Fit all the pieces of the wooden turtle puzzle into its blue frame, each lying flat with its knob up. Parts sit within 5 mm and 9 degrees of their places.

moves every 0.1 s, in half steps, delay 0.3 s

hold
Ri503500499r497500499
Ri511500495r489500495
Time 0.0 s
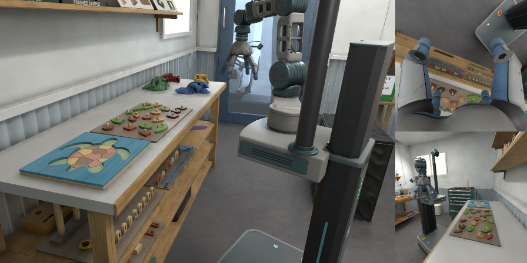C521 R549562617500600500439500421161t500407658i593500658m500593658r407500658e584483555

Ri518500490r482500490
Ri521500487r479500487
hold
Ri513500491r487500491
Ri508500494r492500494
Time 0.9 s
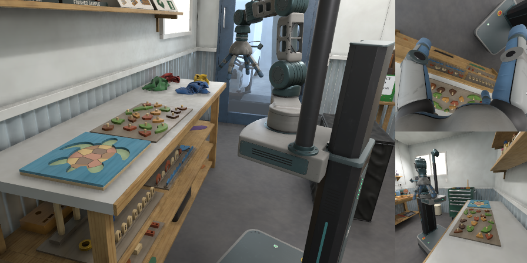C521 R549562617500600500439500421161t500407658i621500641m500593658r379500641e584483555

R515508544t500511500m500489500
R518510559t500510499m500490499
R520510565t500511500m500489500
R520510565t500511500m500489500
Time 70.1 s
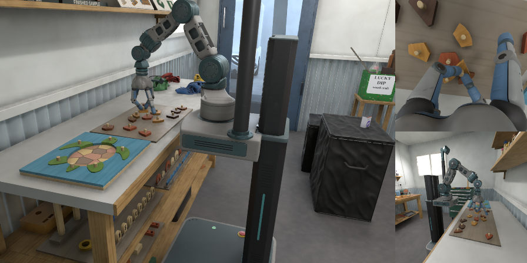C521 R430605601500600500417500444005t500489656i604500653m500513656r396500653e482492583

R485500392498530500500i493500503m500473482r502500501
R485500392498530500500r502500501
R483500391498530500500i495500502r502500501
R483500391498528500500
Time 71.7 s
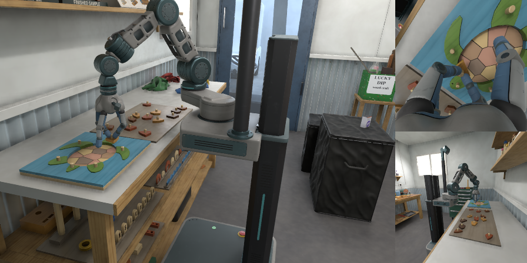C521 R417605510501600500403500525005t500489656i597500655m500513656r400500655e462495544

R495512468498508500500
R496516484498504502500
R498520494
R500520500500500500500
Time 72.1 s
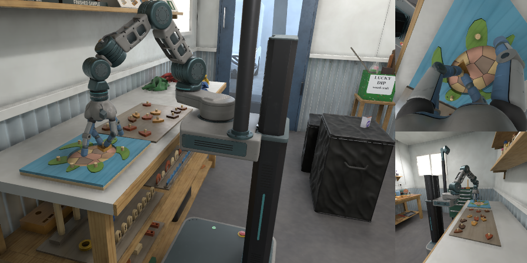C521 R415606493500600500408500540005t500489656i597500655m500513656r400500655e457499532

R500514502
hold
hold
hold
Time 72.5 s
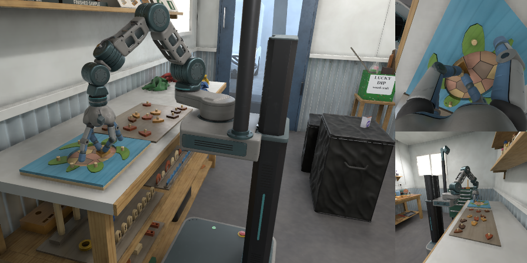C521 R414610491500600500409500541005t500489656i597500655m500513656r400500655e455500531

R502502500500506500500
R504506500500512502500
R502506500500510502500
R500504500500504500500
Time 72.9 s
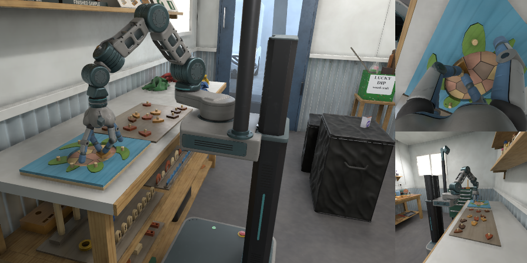C521 R414610491500600500409500541005t500489656i597500655m500513656r400500655e455500531

R500506500
R500512500
R502514500
R502512500
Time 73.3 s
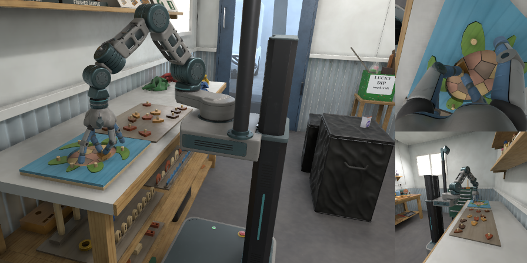C521 R415611492499600500412499547005t500489656i597500655m500513656r400500655e455501530

R502508498
R502506498
hold
hold
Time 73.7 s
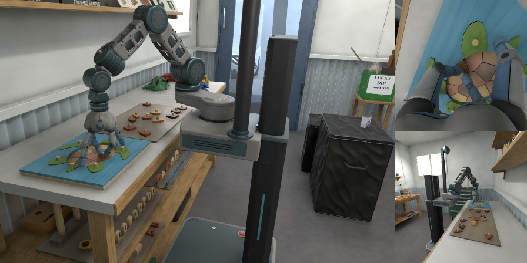C521 R415614491500600500412500547005t500489656i597500655m500513656r400500655e454502529

hold
Rt500508496m500485492
Rt500499500m500499500
Rt500498500m500502500
Rt500496500m500504500
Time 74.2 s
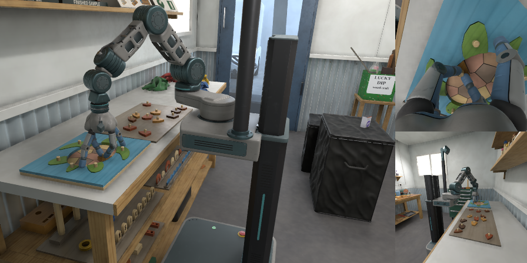C521 R415615491500600500412500547005t500489656i597500655m500513656r400500655e454502529

Rt500493500i508500496m500507500r493500496
Rt500492501i517500491m500508501r486500491
Ri516500491m500505501r485500491
Ri517500489m500503501r486500490
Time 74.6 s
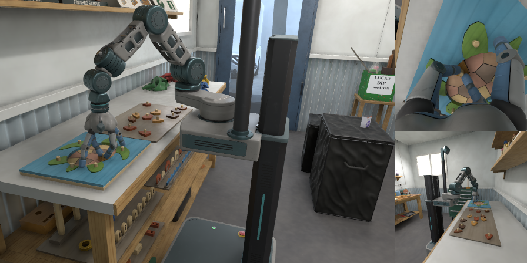C521 R415615491500600500412500547011t500486656i597500655m500515656r400500655e454502529

R500492500i511500491m500502501r488500491
R500480500i509500492m500503501r492500493
R498472506i506500495m500501500
R498472514500496500500r497500497
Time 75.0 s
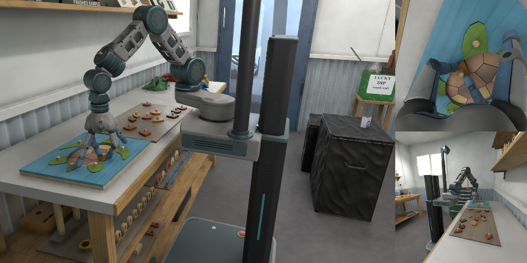C521 R415615491500600500412500547024t500478657i614500647m500521657r385500646e454502529

R493478532500490500500
R487484552500482500500
R482490574500474500500
R477494593500468500500
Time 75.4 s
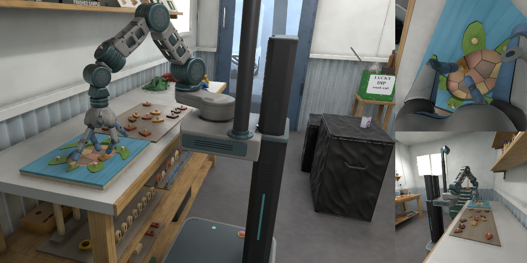C521 R415609493499600500411500545026t500478657i623500639m500523657r377500639e457499533

R475496603500464500500e506500558
R475498605502464500500
R475500603502462500500
R475500603500462500500
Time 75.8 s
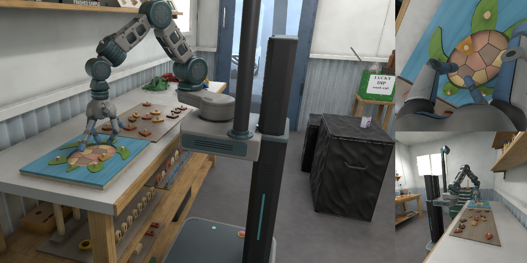C521 R411607507499600500404500529026t500478657i624500639m500523657r376500638e457497541

R475500605500464500500
R475500605502464500500
R473500603502464500500
R473500603502464500500
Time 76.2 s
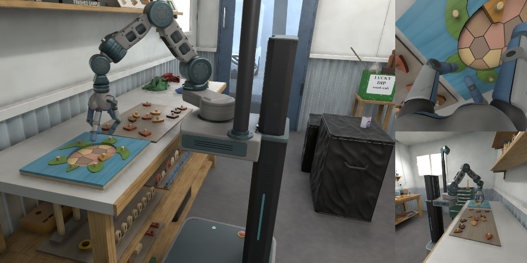C521 R405607533500600499400500498026t500478657i624500639m500523657r376500638e458497555

R475500601500464500500
R477500593500466500500
R482502580502472500500
R486504562502478500500
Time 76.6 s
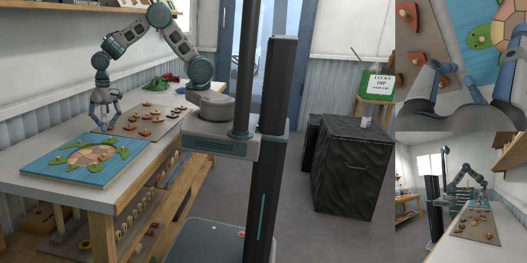C521 R399607555500600500404500471026t500478657i624500639m500523657r376500638e457499565

R489506542502486500500
R493510522500492500500
R498514510
R500516502
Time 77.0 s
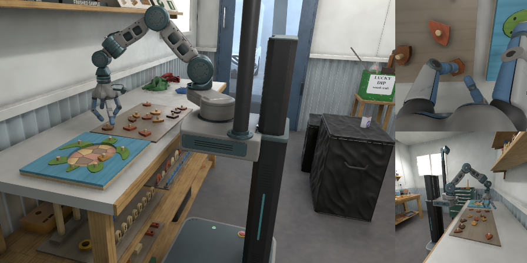C521 R396607570500600500411500454026t500478657i624500639m500523657r376500638e455501571

R500514500e500510502
hold
hold
hold
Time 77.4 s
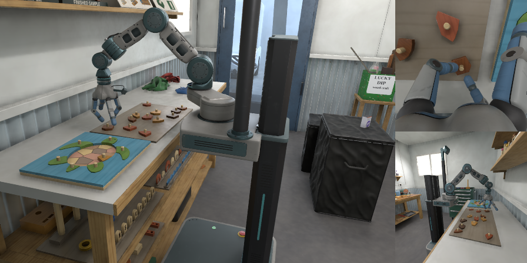C521 R395610573500600499413500451026t500478657i624500639m500523657r376500638e454503572

hold
R500516500t500504500m500496500
R500528498
R500524498t500504500m500496500
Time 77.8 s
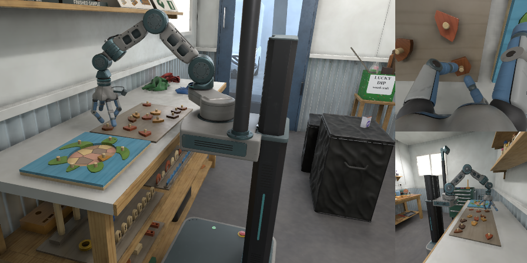C521 R395611573500600500413500451026t500478657i624500639m500523657r376500638e454504572

R500510500t500504500m500496500
Rt500504500m500496500
Rt500504500m500496500
Rt500503499m500495498
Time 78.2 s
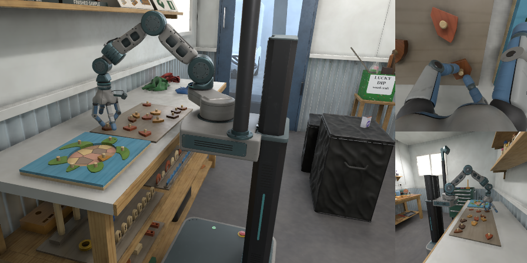C521 R395615573500600500413500451018t500482657i624500639m500519657r376500638e452505572

Rt500512494i498500502m500482490r502500502
Rt500503498i500500499m500495497r500500499
R500498500t500509495i498500502m500485492r503500502
R500486500t500516491i495500504m500476485r505500504
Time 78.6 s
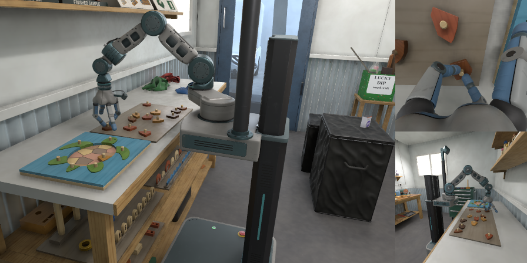C521 R395615573500600500413500451010t500486657i624500639m500515657r376500638e452506572

R500472498t500520488i493500506m500470480r507500506
R502460492502504500500i493500506m500471479r507500505
R504452482502512500500i493500505m500471480r507500505
R511458462500526500500t500518489i493500505m500472481r507500505
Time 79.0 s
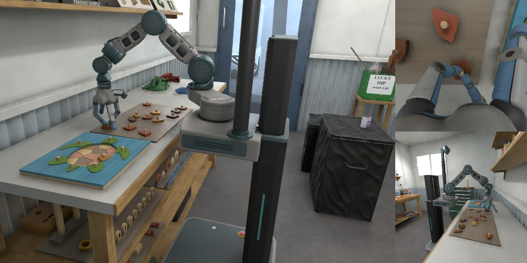C521 R395614573500600500413500451006t500488656i620500642m500513656r380500641e452505572

R516470444500538500500i493500505r507500505
R520482427500550500500i493500505r507500505
R522490415500558500500i493500504m500473481r507500504
R526496411498560500500i496500502r507500504
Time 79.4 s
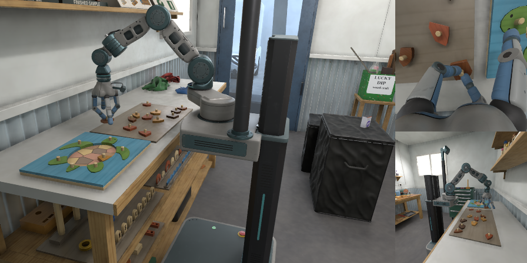C521 R397604566500600500406500467005t500488656i611500649m500512656r389500648e458499568

R527500409498562500500t500517489r507500504
R525500409498562500500i496500502r507500504
R525500409500562498500i495500503e505498462
R526500411500562498500t500518489i495500503m500472480r503500501
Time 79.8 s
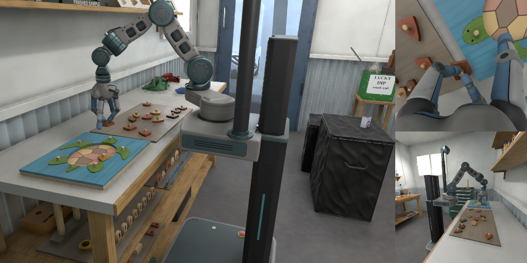C521 R402603549499600500400499505005t500488656i605500652m500512656r396500653e460496562

R526500411498562500500i496500502m500471479
R525500409498562500500
R524500411500562500500
R524500415500558500500
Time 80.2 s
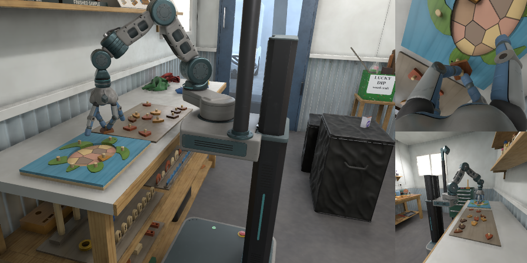C521 R408603527500600500416500554005t500488655i600500655m500513656r402500656e461495552

R524502423498554500500t500519488i499500500m500470479r501500500
R518504438498544500500
R513508454500532500500
R507514472500518500500
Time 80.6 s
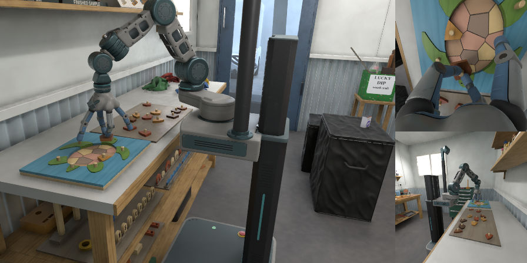C521 R413603511500600501442499582005t500488655i599500656m500512656r402500655e460495544

R504522486498508500500
R500528496498504500500
R500530500
R500518500
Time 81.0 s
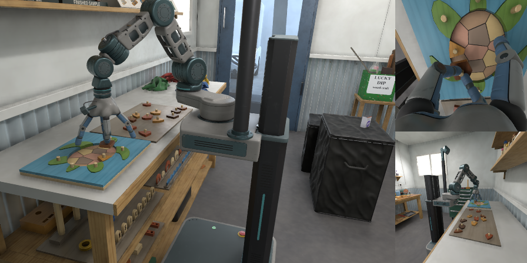C521 R415605502500600501461500592005t500488655i598500656m500512656r403500656e459495538

hold
R500500500
R500500500
R500500500500498500500
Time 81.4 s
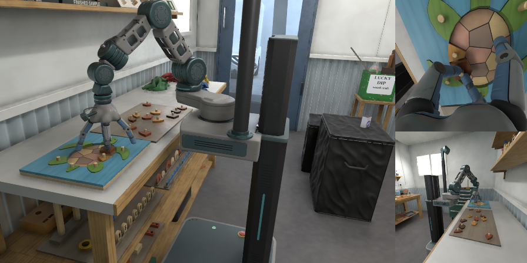C521 R415610502500600500462500592005t500488655i598500656m500512656r403500656e457497536

R500502500502490502500
R502504500502484502500
R502504500502488502500
R500504500
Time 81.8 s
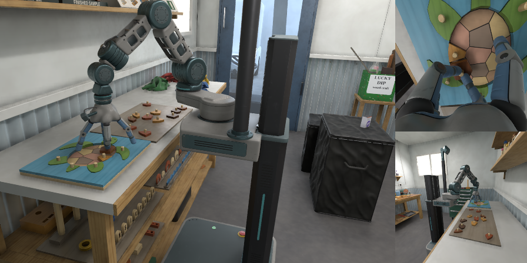C521 R415610502500600500460500592005t500488655i598500656m500512656r403500656e457497536

R500508500
R500512500
R502512500t500518489m500471479
R504512498
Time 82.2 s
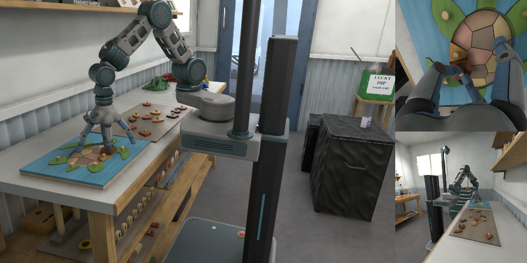C521 R415612502499600501454498589005t500488655i598500656m500512656r403500656e457498535

R504510498
R502506498
hold
hold
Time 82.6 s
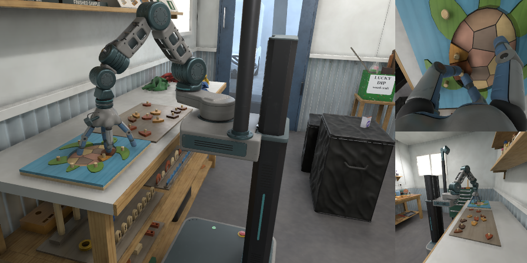C521 R416614501499600501454498589005t500488655i598500656m500512656r403500656e456499535

Rt500514492m500477485
Rt500505498m500492496
Rt500499500m500501500
Rt500497500m500503500
Rt500495500m500505500
Rt500492500i513500493m500507500r488500494
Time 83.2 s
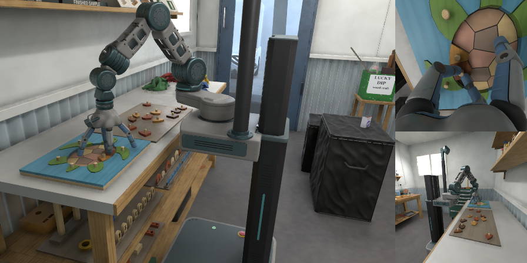C521 R416615501499600501454498589007t500488656i598500656m500513656r403500656e456499534

Rt500493501i518500489m500507501r480500489
Ri518500489r483500490
R500498500t500498501i515500489m500502501r486500490
R500486500i510500492r489500491
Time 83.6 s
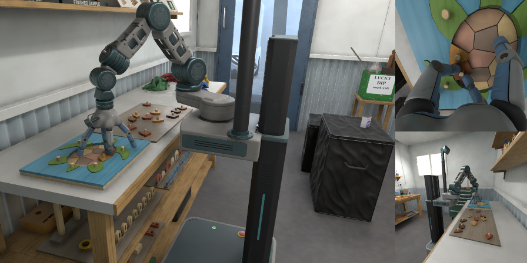C521 R416615501499600501454498589016t500483656i600500655m500518656r402500655e456499534

R500474502i507500494
R502472510500496500500i504500496
R501476522500492500500
R503482544500486500500i502500499
